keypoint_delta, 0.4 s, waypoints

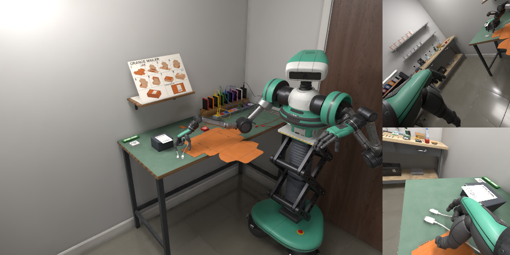R -92 875 1568, 0 91 -41, -100 1 2, 47, tips 15 4 123, 15 89 124, 6 44 74, -10 40 66, -22 40 60. L 594 635 1098, -27 96 -3, 95 27 13, 96, tips 15 12 123, 21 -106 124, 4 -106 125, -13 -107 122, -28 -104 102. Base. Camera 1763, -2 42 91, 100 4 0

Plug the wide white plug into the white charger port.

R499508501495501501504500501t500500500i500500499m500500500r500500500l500500500 L500500500 B500500500
